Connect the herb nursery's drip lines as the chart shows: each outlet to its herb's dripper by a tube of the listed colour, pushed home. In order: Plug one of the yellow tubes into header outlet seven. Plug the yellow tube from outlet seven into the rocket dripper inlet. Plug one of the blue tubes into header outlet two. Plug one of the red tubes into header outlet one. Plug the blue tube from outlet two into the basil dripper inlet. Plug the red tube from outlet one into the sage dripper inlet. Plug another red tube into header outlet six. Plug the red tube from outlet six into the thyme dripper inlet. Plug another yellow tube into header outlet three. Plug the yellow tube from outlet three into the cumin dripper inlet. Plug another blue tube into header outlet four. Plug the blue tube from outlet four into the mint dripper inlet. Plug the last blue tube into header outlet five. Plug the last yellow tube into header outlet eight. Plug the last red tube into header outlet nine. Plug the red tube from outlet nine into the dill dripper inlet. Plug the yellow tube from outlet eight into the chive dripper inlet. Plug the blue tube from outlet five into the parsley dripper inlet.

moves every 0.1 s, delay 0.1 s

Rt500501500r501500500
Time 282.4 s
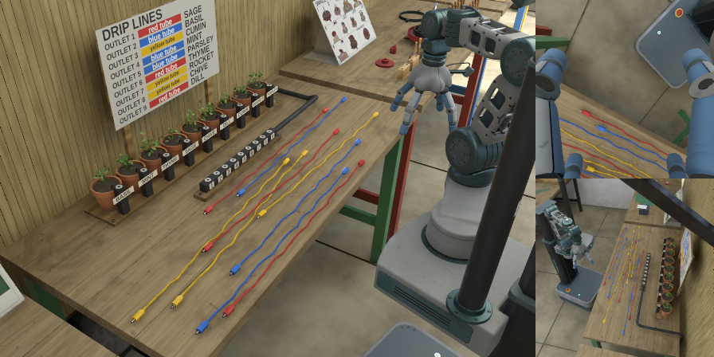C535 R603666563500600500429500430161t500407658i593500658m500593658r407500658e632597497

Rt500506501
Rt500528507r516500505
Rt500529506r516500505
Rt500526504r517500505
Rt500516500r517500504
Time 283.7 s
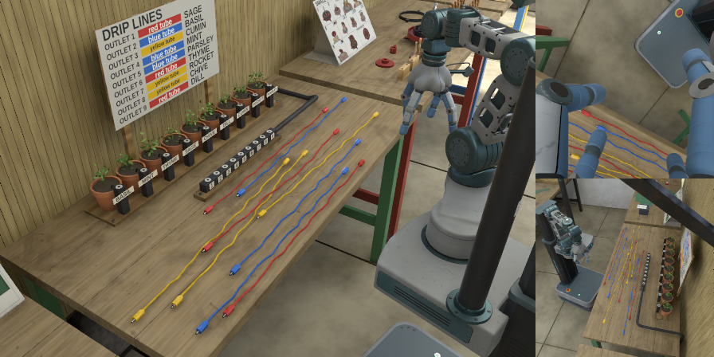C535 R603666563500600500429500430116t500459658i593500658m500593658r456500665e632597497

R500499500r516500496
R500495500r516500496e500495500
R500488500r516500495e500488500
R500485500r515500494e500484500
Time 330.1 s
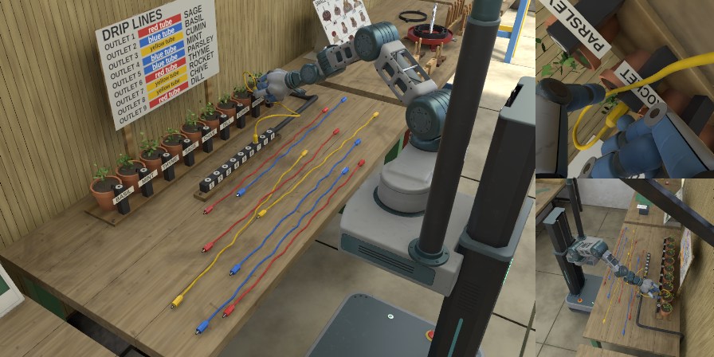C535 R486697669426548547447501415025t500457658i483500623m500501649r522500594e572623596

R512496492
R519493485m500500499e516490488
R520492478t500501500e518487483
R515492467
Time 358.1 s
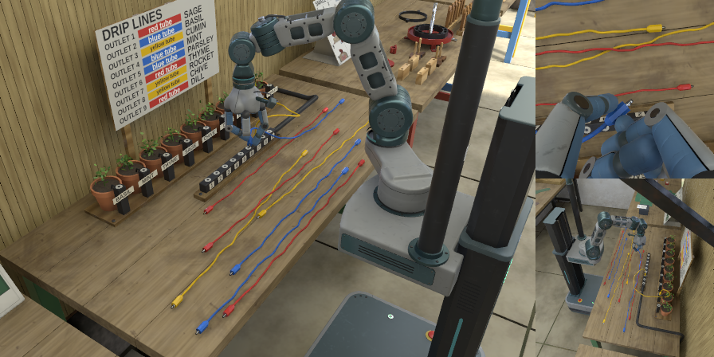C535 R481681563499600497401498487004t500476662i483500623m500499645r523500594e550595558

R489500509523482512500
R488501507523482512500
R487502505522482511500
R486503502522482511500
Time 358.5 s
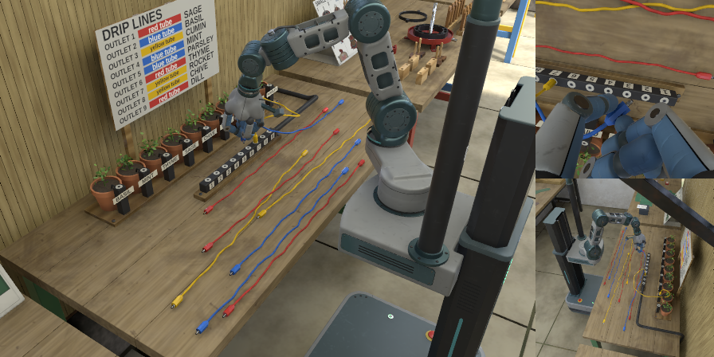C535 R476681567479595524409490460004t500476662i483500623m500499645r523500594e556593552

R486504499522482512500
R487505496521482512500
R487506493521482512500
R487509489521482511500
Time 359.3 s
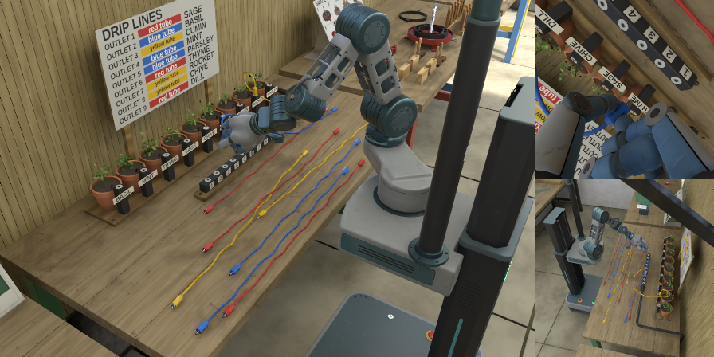C535 R464685563434557548443503418004t500476662i483500623m500499645r523500594e550596539

R498504495505495503500
hold
hold
hold
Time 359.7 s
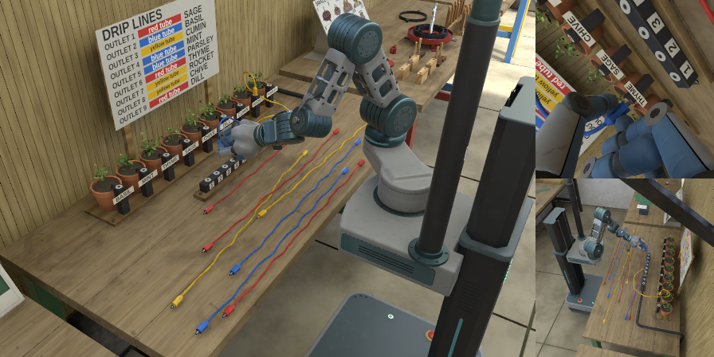C535 R463686561426548547451508413004t500476662i483500623m500499645r523500594e547599535

hold
hold
hold
hold
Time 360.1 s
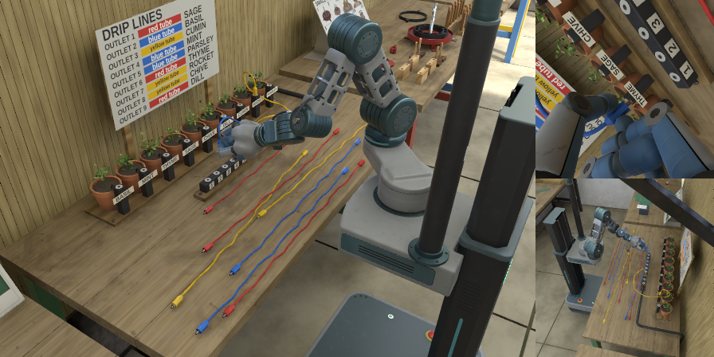C535 R463686561426548547450508414004t500476662i483500623m500499645r523500594e547599535

R496509503
R493519505
R491523506501500500500
R492523506
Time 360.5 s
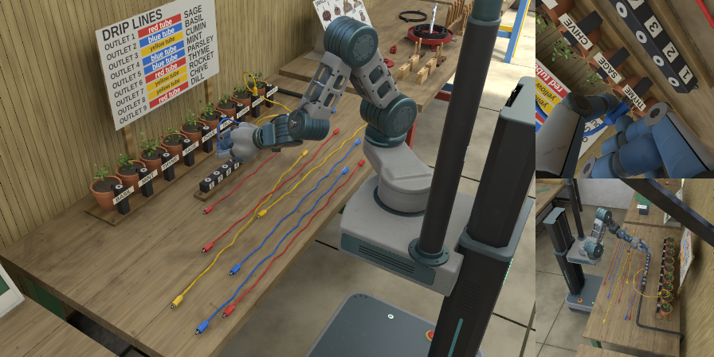C535 R461690562426549547450508414004t500476662i483500623m500499645r523500594e543601534

R493523506
R493521505e485518497
R495513504
hold
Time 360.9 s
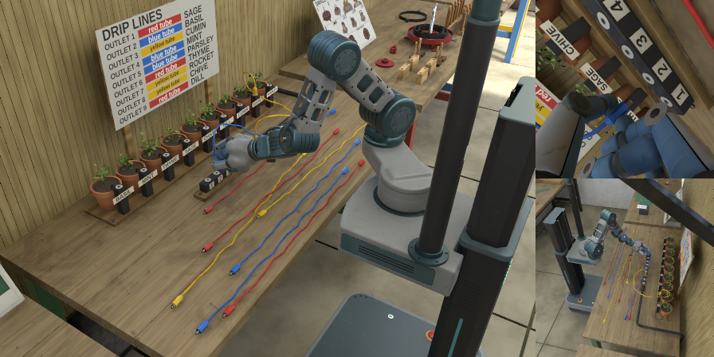C535 R458700564426548548450509414004t500476662i483500623m500499645r523500594e535608531

hold
hold
hold
hold
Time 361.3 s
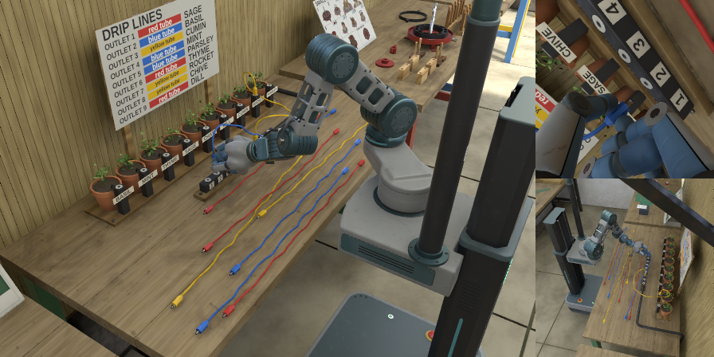C535 R457701565426548547450509414004t500476662i483500623m500499645r523500594e534609532

R501509500500500499500
R501517499
R500515499
R500509499
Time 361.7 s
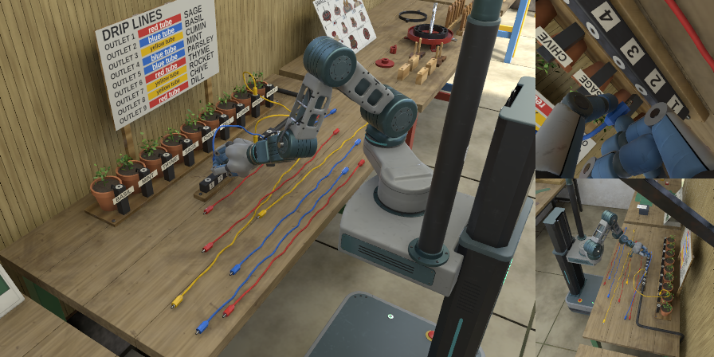C535 R458704565427549547450509414004t500476662i483500623m500499645r523500594e532612531

R501506500
R500505500
R500504500
R500503500
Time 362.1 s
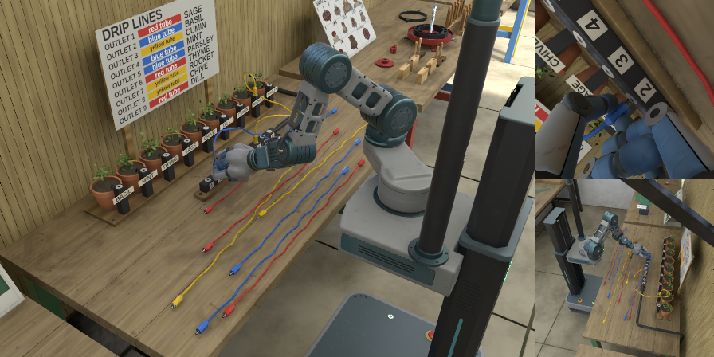C535 R458708564427549547451509414004t500476662i483500623m500499645r523500594e530614529

R500503500
R500503500
hold
R500502499
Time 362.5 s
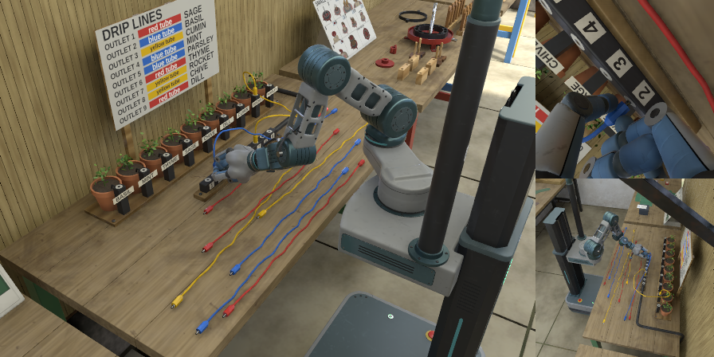C535 R458708565427548548450510414004t500476662i483500623m500499645r523500594e530615529

R500502499
hold
hold
R500505499
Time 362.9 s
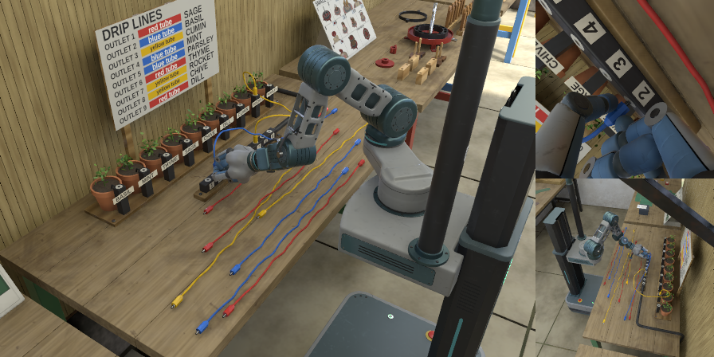C535 R458708565427548548450510414004t500476662i483500623m500499645r523500594e529615529

R500508499
R500510499
R500510500
R500508500
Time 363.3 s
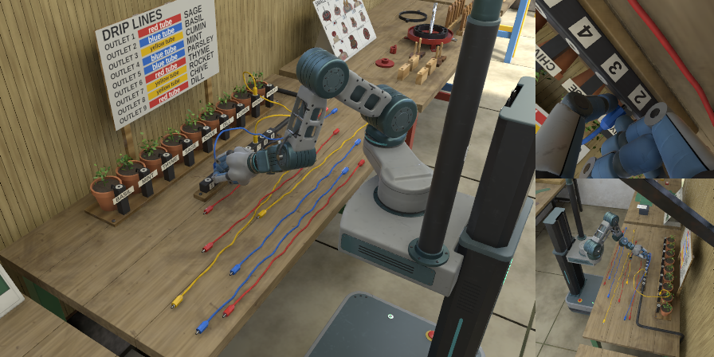C535 R458710565427548548450510414004t500476662i483500623m500499645r523500594e528617528

R500507500m500495497
R500503500m500496497
R500499500m500497498
R500498500
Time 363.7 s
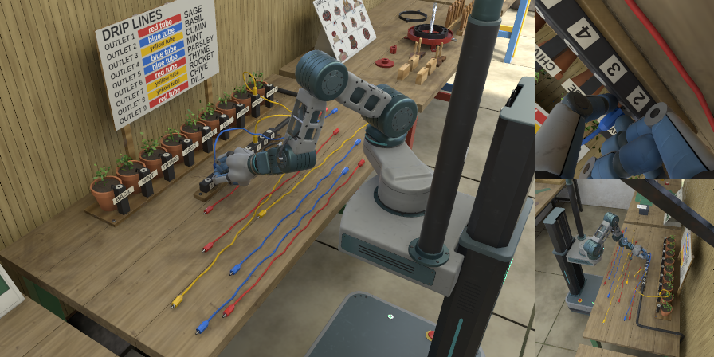C535 R458711564426548548450510414004t500476662i483500623m500499645r523500594e528618528

Rm500497498
Rm500497498
hold
Rm500498498
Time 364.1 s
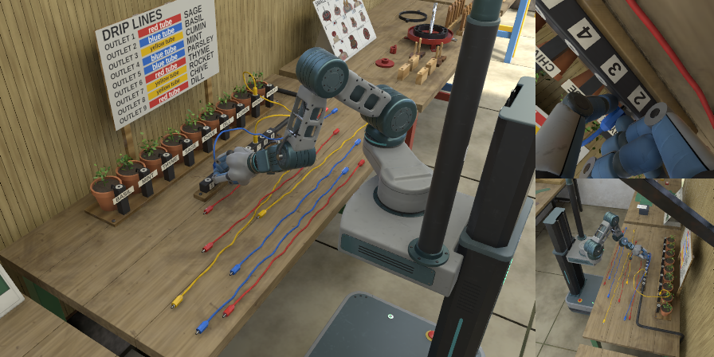C535 R458710565427549547451510414004t500477662i483500623m500500646r523500594e529617529

hold
hold
hold
Rt500493498m500494499
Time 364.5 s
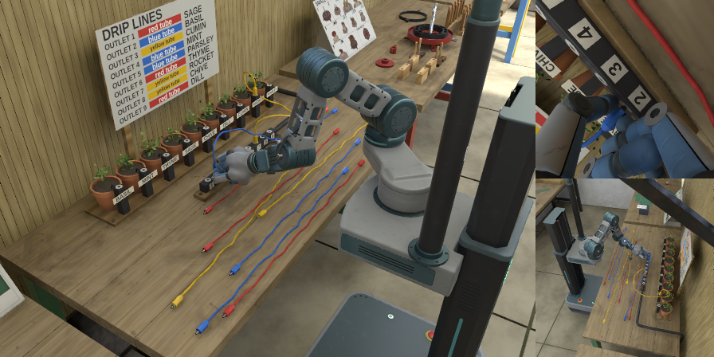C535 R458710565427549547450509414005t500477662i483500623m500501646r523500594e529617529

Rm500495499
Rt500493498m500495499
Rt500493497m500494498
Rt500488500m500493497
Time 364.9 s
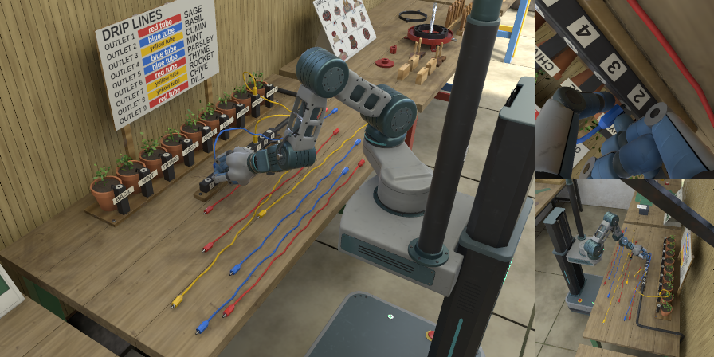C535 R458710564426549547451509414008t500471660i483500623m500497646r523500594e529616529

Rt500486501m500492495
Rt500490502m500490491
Rm500491492
Rt500499501
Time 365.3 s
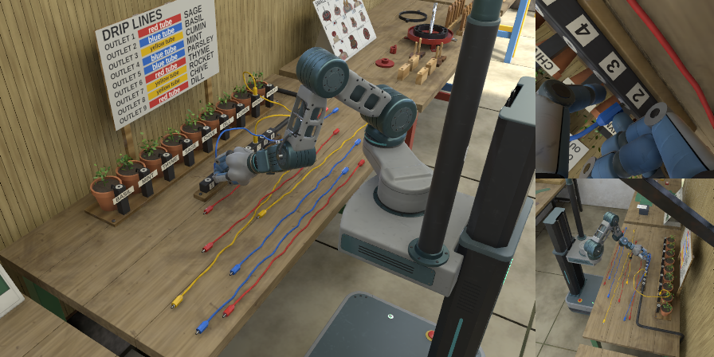C535 R458710564426549547451509413019t500457660i483500623m500495646r523500594e529616528

hold
hold
Rm500493493
hold
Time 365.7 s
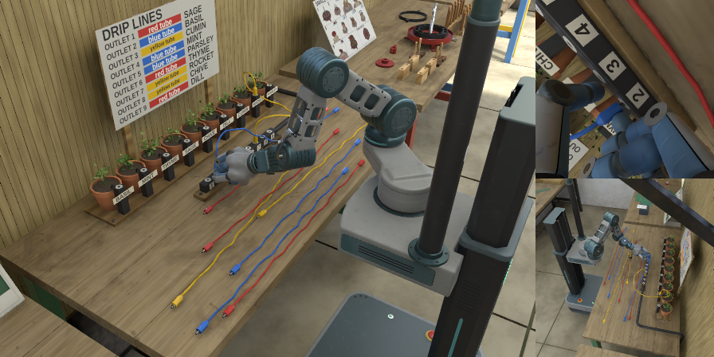C535 R458710564426549547451509413020t500456661i483500623m500494645r523500594e529616528

hold
R500496499498502503500
R500493497497503505500m500493493
R499494497498502504500t500501499
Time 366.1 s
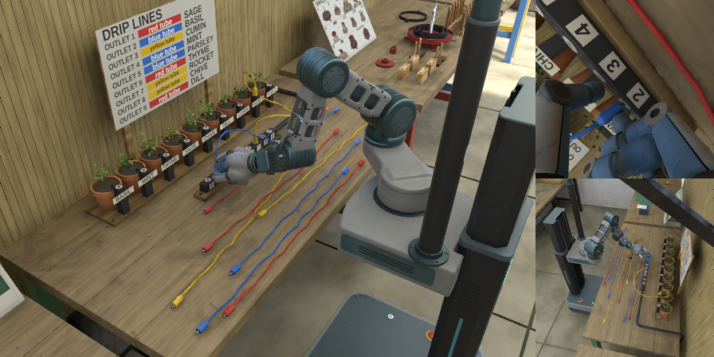C535 R458710564426548547450508414019t500456661i483500622m500494644r523500594e529616528

R498498499t500504498m500497497
R499501502t500505498i494500490m500499499
R501501503t500505498
hold
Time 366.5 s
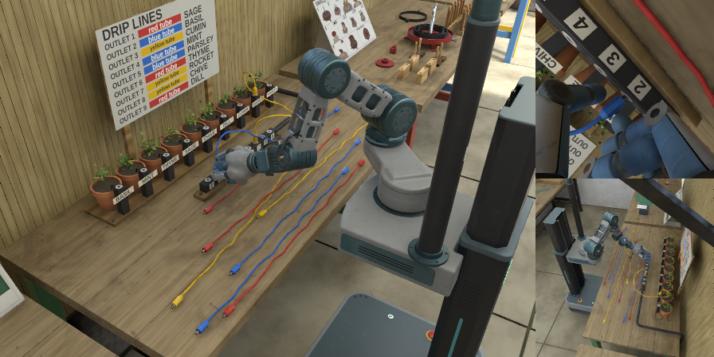C535 R457708563425546548448504415016t500459659i483500622m500494644r523500594e529617528

Rt500502499
hold
Rt500501500
Rt500501500
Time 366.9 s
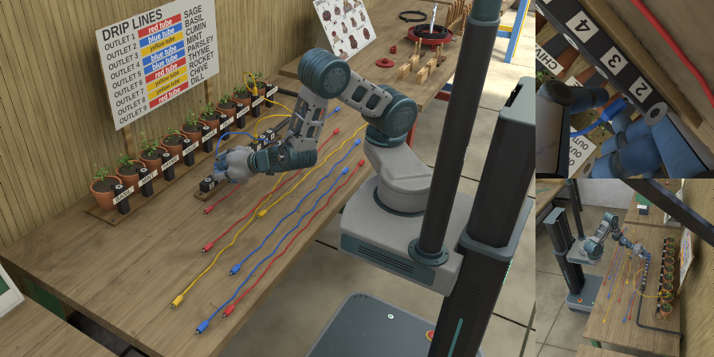C535 R457708564425546548448504415013t500462658i483500622m500495644r523500594e530617528

hold
hold
Rt500508502
hold
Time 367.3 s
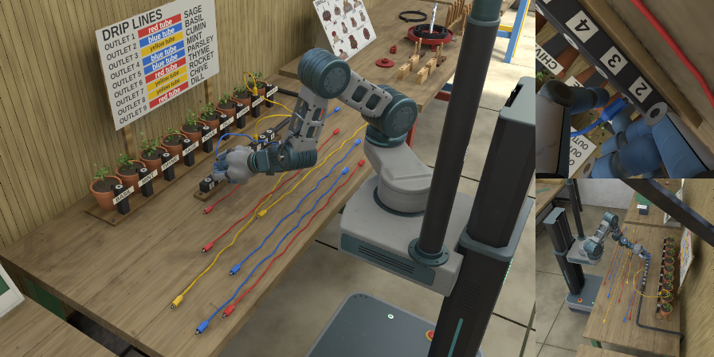C535 R457708564425546548448504415012t500463658i483500622m500495644r523500594e529617528

Rt500509501
Rt500512499
Rt500512498
Rt500513498m500496497
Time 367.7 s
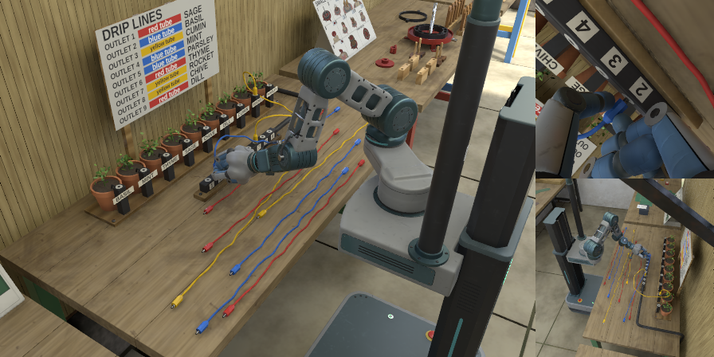C535 R457708564425546548448505415005t500472660i483500622m500496645r523500594e529617528

Rt500516496m500492494
Rt500519493m500490492
Rt500522490
hold
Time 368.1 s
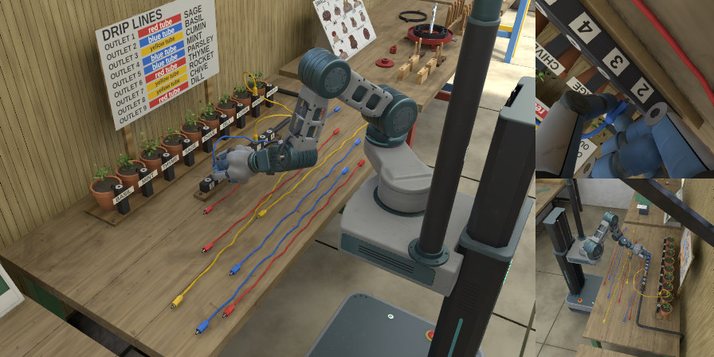C535 R458708564426546548448505415004t500475661i483500623m500498647r523500594e530617528

Rt500522490m500490492
hold
hold
hold
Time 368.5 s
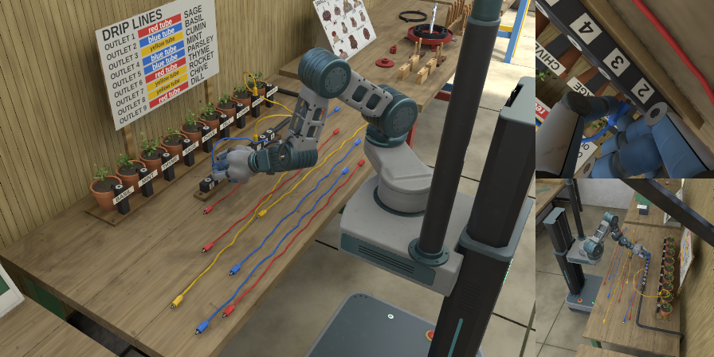C535 R458708564426546548448505415004t500479660i483500623m500501649r523500594e530617528

R499501499
R500501500
R500501500
R500501500499500500500
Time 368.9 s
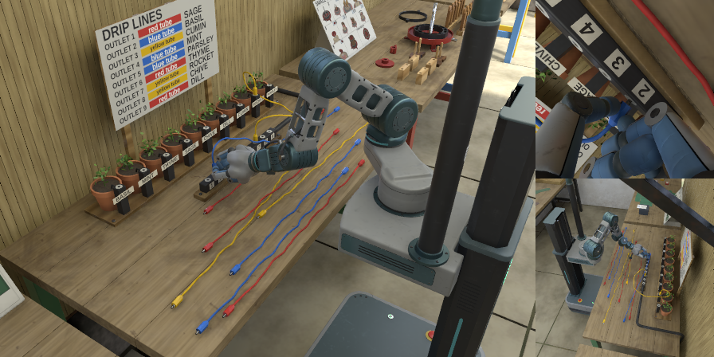C535 R458708565425546548448505415003t500480659i483500623m500502650r523500594e530617528

hold
hold
hold
hold
